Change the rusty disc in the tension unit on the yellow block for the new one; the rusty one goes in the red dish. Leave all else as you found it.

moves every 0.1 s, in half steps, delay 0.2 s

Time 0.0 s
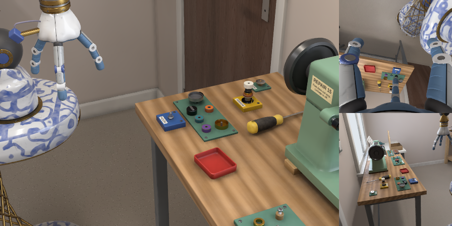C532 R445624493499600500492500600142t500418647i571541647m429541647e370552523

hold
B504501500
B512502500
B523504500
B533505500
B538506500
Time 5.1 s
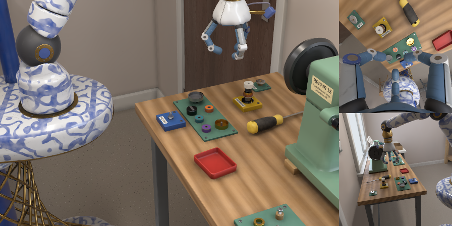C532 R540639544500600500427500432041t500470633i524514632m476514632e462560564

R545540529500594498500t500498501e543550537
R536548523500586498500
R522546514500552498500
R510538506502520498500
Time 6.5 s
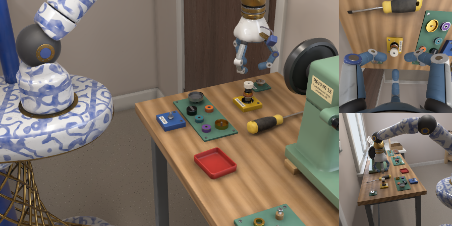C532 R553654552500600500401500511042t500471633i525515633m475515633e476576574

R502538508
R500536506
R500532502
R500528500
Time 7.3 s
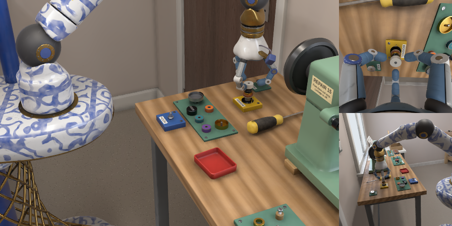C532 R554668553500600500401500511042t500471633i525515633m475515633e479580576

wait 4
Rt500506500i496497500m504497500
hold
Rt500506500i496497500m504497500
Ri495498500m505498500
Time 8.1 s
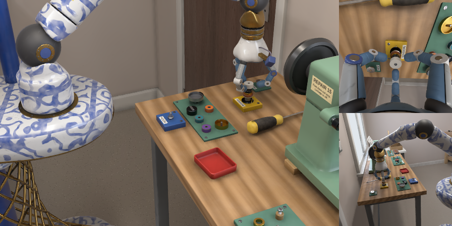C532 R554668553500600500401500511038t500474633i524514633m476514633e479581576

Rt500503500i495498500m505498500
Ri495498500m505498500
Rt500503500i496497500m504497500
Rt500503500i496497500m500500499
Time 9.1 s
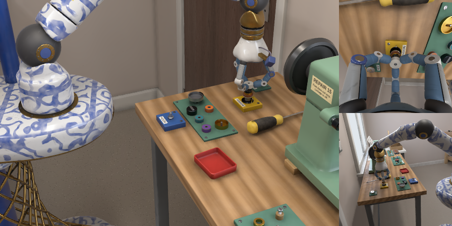C532 R553668553500600500401500511021t500482632i516509632m483510632e479581576

R500498500500402500500t500506497i490494494
R502498500500392498500t500507496i489493493m512495493
R502498500500392498500t500508496i488492492m514494492
R500498500500392500500t500508495m514494491
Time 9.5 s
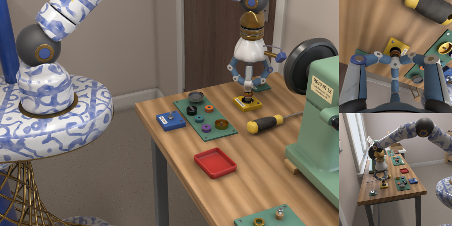C532 R553669553500600500409500459020t500482632i515509632m483508632e479579573

R500498500500392500500
R500498498500392500500
R500498498500392498500
R500498498500392498500
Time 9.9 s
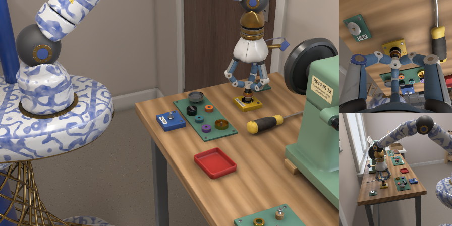C532 R553669554500600500468500405020t500482632i514509632m483508632e479576568

R500498498500392500500
R500498498498392500500i489492491m515496491
R500498498498392500500
R500498498500392500500
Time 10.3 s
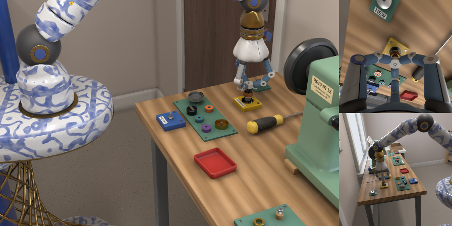C532 R554669554500600500547500412020t500481632i514509632m483508632e479574562

R500498498500392500500
R500498496500392500500
R500498496500392500500
R500498496500392500500
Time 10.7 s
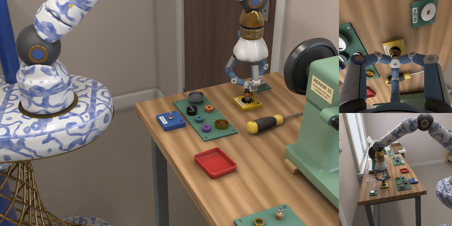C532 R553669554500600500596500474020t500481632i516508632m484509632e479573556

R500498496500392500500
R500498496498394500500e502500482
R500498496498392500500i486492490m512494492
R500498498500392500500
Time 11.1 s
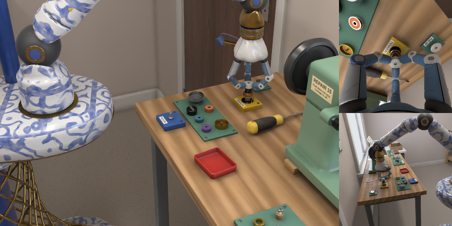C532 R553668554500600500585500552020t500482632i516508632m485509632e479572550

R500498496500392500500
R502498496498392500500
R502498496498392500500
R502500496500392500500
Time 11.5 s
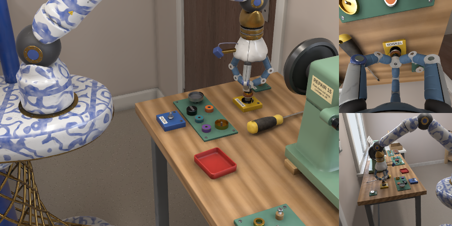C532 R553668554500600500520500598020t500482632i516509632m485509632e479572546

R502500496500392500500
R502500496498392500500
R502500496498392500500
R500500496500392500500
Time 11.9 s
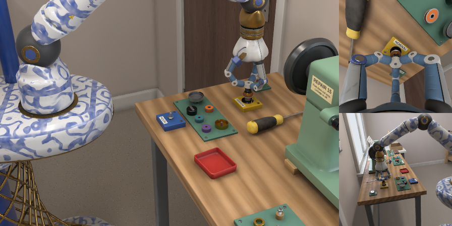C532 R553668554500600500443500582020t500482632i516509632m484509632e480574540

R500500496500392500500
R502500496500392500500
R502500496500418500500
R502500496500460500500
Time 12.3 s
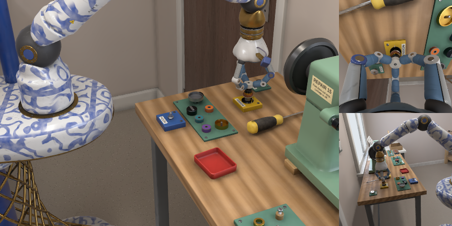C532 R553668554500600500401500514020t500482632i515509632m484509632e480575534

Rt500507496i488491491m515494491
hold
hold
Rt500504498i494495496m508497496
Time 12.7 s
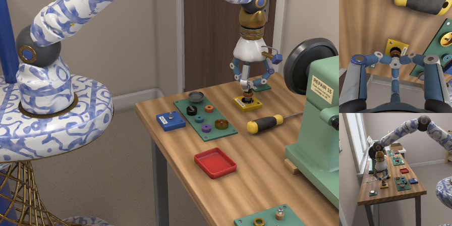C532 R553668554500600500401500486020t500482632i515509632m483509632e480576532

Rt500500499i499500500m501500500
R500498496t500499500i501500500m499500500
R500498498500510500500t500498500i502501500m499501500
R500500498500548500500t500498499m499501499
R500500498500588500500t500497500i503501500m499501499
R498500500500606500500t500497500i503502500m498501499
R500500502502608502500
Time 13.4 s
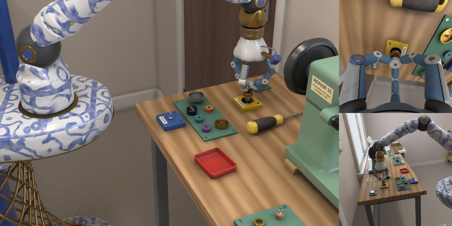C532 R554668553500600500400500501025t500480632i516511632m480511633e480576532

R500500502502608500500
R500500500500608500500t500499500i502500500m501500500
R498500500500608500500m501500500
R500498500500608500500t500499501
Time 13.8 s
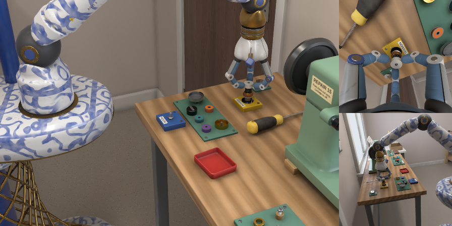C532 R554668553500600500431500573030t500477632i519512632m478512632e480574538

R500498500500608500500
R500500500502608500500
R500500500502608500500
R500500500502608502500
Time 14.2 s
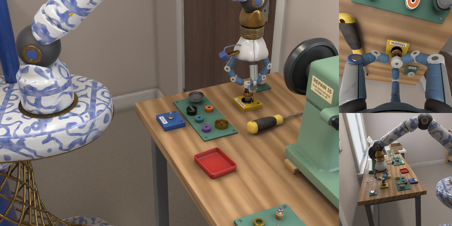C532 R553668553500600500506500600031t500476632i520512633m479512632e479573544

R500500502500606502500
R500500500500608500500
R500500500500608500500
R498500500502608500500
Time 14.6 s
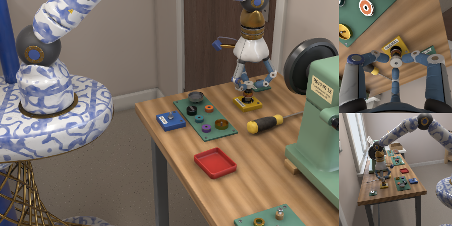C532 R554668553500600500577500564031t500476633i520512633m479512632e479572549

R500500502502606500500
R500498500500606500500
R500500500500608500500
R500500500500608500500e499504534
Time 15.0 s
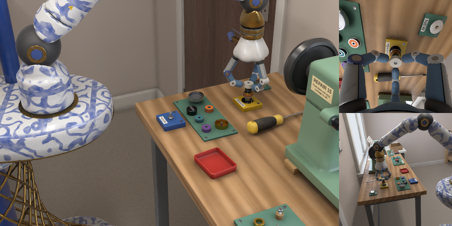C532 R553668554500600501599500488031t500476633i520512633m479512632e479572554

R500500500500608500500
R500500500500608500500
R498500500502608500500
R498500500502608500500
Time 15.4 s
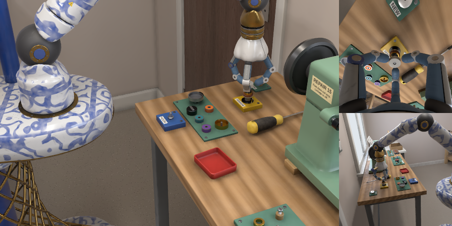C532 R554668554500600500560500420031t500476633i520512633m479512632e479574561

R500500500500608500500
R500500500500608500500
R500500500500606502500
R500500500500608502500
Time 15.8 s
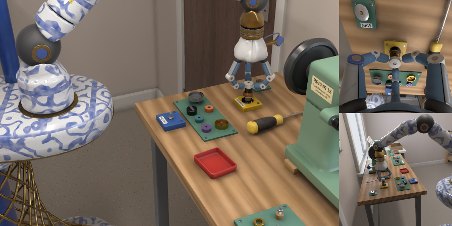C532 R553668553500600500482500402031t500476633i520512633m479512632e479575566

R500500500500608500500
R498500500500608500500
R500498502500608500500
R500500502500600500500
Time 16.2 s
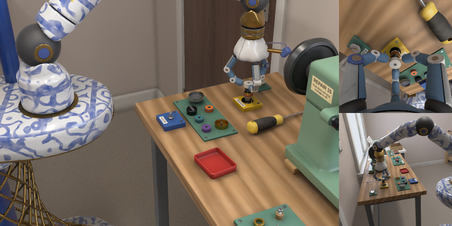C532 R553668553500600500416500446031t500476633i520512633m479512632e479578572

R500500500500562500500
R500500498500522500500
R500500498
hold
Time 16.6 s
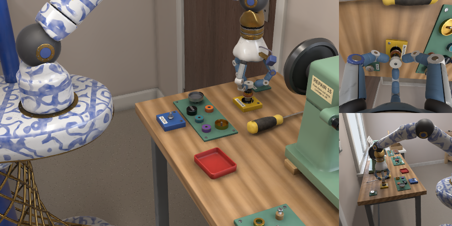C532 R553668554500600500400500510031t500476633i520512633m479512632e479580576

Rt500503500i498499500m502499500
Rt500505500i496497500m504498500
Rt500505500
Rt500504500i496497500m504497500
Rt500503500i496498500m500499500
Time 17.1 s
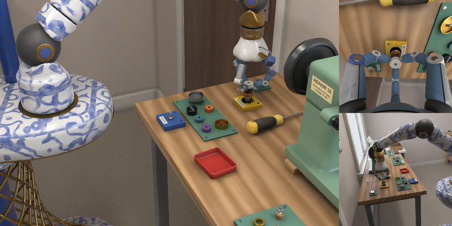C532 R553668553500600500401500511028t500479633i519511633m481511632e479580576

Rt500500499i497498498m503498498
Rt500504496i492496494m508496494
Rt500507494i489494491m512493491
R500500500500492500500t500505496i491495494m509495494
R500498500500454500500
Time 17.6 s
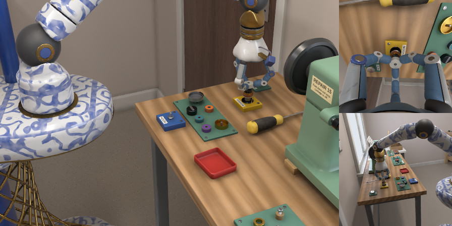C532 R553668553500600500401500511021t500482632i516509632m483510632e479580576

R500498500500414500500
R500496500500396500500t500505497m510495495
R500496500500394500500t500507497i490494494m511495494
R500498500500392498500t500508496i489494493m512494493
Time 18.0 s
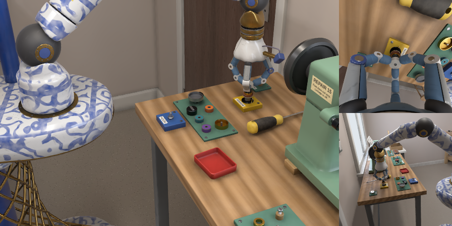C532 R553668553500600500405500468021t500482631i515509632m483509631e479579574

R500498500500390498500i488494492m512494492e498490480
R500498498500392500500
R500498498500392500500
R500498498500392500500
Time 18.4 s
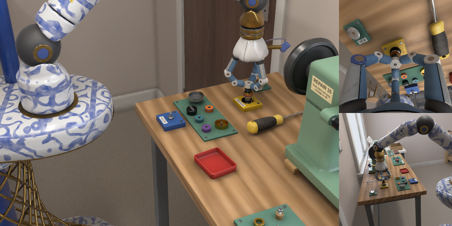C532 R553668554500600500458500409020t500482632i516508632m483509632e479576569

R500498498500392500500
R500498498500392500500
R500498498500392498500
R500498496500392498500
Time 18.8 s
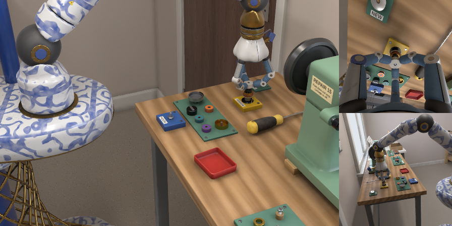C532 R553668554500600500538500407020t500482632i515508632m483509632e479574563

R500498496498392500500
R500498496498392500500
R500498496500392500500
R502498496500392500500
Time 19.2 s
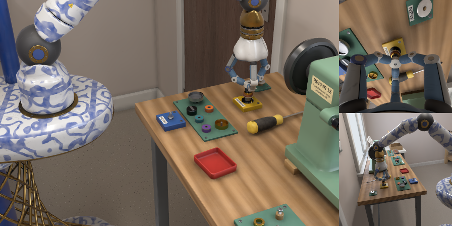C532 R553668554500600500593500464020t500482632i516508632m484509631e479573558

R502498496500392500500
R502498496500392500500
R502498496500392500500
R502498496500392498500
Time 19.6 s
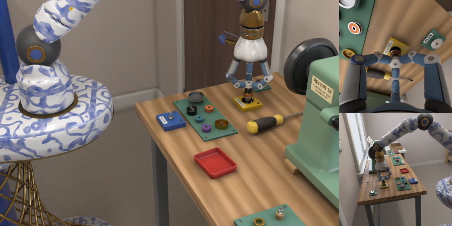C532 R553668554500600500590500543020t500482632i516508632m485509631e479572552

R502498496500392498500
R502498496498392500500
R502498496498392500500
R502498496500392500500
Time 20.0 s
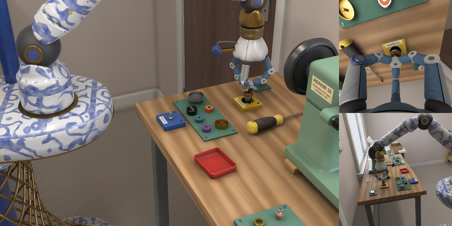C532 R553668554500600500530500595020t500482632i516508632m485510631e479572546

R502498496500392500500
R502500496500392500500
R500500496500392500500i487493491m510492493
R500500496500392500500
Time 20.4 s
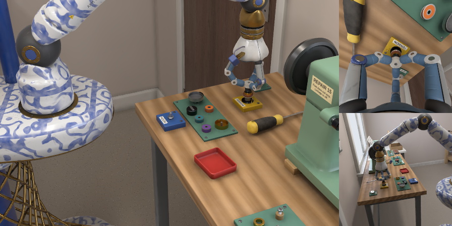C532 R553668554500600500451500587020t500483632i516509632m485510631e479573541

R500500496498392500500
R500500498498392500500
R500500498500400500500
R500500496500438500500
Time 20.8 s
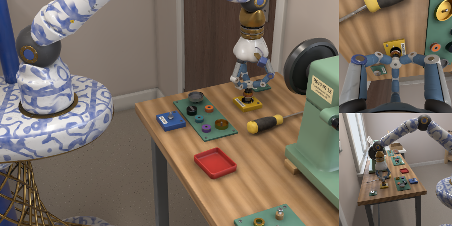C532 R553668554500600500403500524020t500483632i515509632m483509632e480575535

R500500496500478500500m513493492
hold
hold
Rt500505497i492494494m510495494
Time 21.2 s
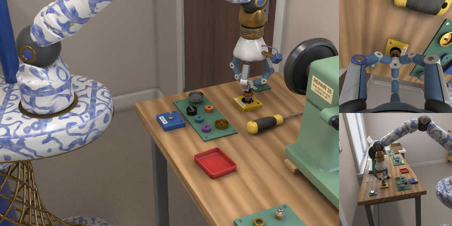C532 R553668554500600500401500486020t500482632i515509632m483509632e480576532

R500500498500504500500t500502499i497498498m504498498
R500498498t500499500i500501500m499500500
R500498498500510500500i501501500
R500498498500546500500t500498500i502501500m499501500
R500500500500586502500t500497500i502501500m499501500
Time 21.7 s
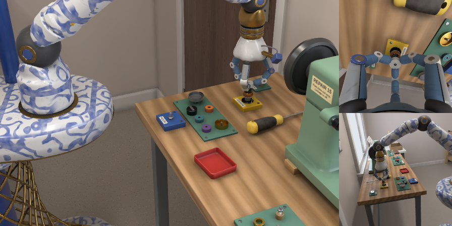C532 R553668554501600500401501487023t500481632i516510632m481510633e480576531

R500500500502606502500t500496500i503502500m498501499
R500500500502610500500
R498500500500608500500
R500500502500608500500i502501500m500500501
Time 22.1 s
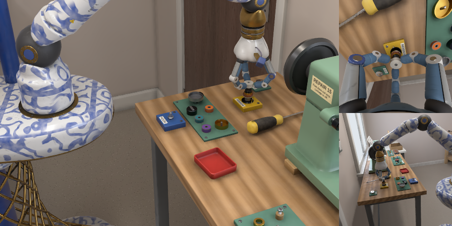C532 R554668553500600500413500549028t500478632i518511632m479511632e480575535

R500500502500608500500t500499500
R500498500500608500500
R500498500502608500500
R500500500502606500500
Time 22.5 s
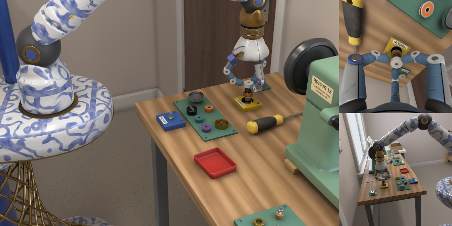C532 R553668553500600500476500597031t500477632i520512632m479511633e479573541

R500500500500608500500m500501500
R500500500500608502500
R500500500502608500500
R500500500502608500500
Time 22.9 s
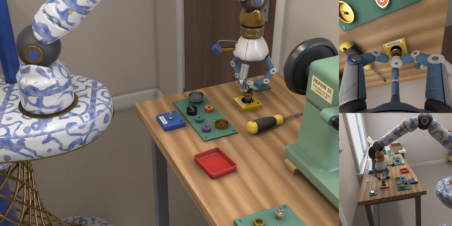C532 R554668554500600500554500584031t500476632i520512632m479512633e479572546

R498500500500608500500e499500534
R500500500500608500500
R500500502500606500500
R500500500502608500500
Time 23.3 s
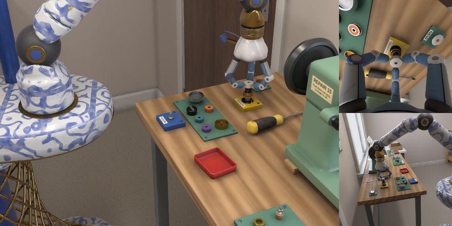C532 R553668553500600500598500518032t500476632i520512632m479512633e479572552

R500500500502608500500
R498500500500608500500
R500498500500606500500
R500498500502606500500
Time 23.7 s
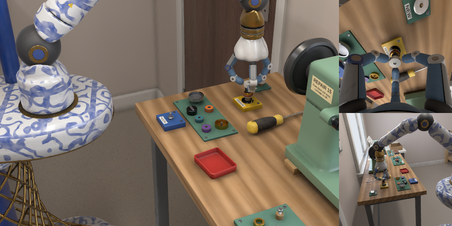C532 R554668553500600500581500441032t500476632i520512632m479512633e479573558

R500500500502608500500
R498500500500608502500
R500500500500608502500
R500500500500608500500
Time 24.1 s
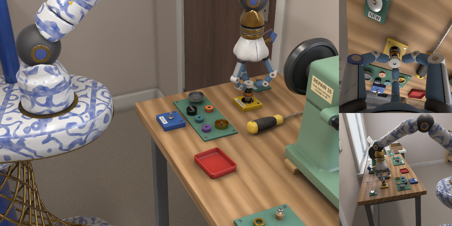C532 R553668553500600500513500401032t500476632i520512632m479512633e478574563

R500500500500606500500
R500500502500606500500
R500500500500608500500
R498500500500608500500
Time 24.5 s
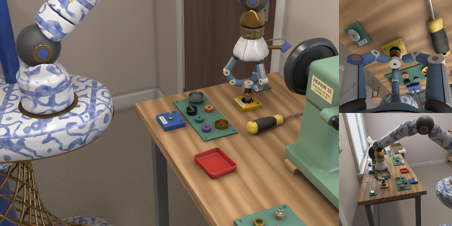C532 R553668553500600500437500423032t500476632i520512632m479512633e479576569

R498500500500608500500
R500500500500600500500
R500500500500562500500
R500500500500522500500
